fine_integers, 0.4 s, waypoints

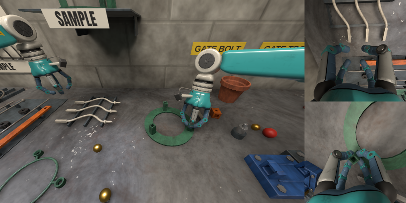R 418 -126 36, -33 13 -93, 87 -35 -36, 14, tips 0 -13 122, 12 0 122, 0 14 122, -12 0 122. L 526 422 103, 0 -11 -99, -71 -70 7, 41, tips 0 28 121, 26 0 120, 0 -26 120, -26 0 120. Base. Head 3 37. Camera 163 4 329, 80 4 -60, 5 -100 0
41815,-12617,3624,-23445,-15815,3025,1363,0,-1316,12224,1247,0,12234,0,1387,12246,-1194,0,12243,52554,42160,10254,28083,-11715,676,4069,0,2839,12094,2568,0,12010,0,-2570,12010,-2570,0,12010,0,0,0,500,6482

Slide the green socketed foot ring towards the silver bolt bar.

41809,-12604,3788,-23355,-15704,3125,0,0,2291,8605,-3124,0,6674,0,-3096,6593,3184,0,6582,54770,39171,5291,29238,-11483,-187,3828,0,2514,12273,2466,0,12269,0,-2468,12269,-2467,0,12268,-2,0,1,504,6481
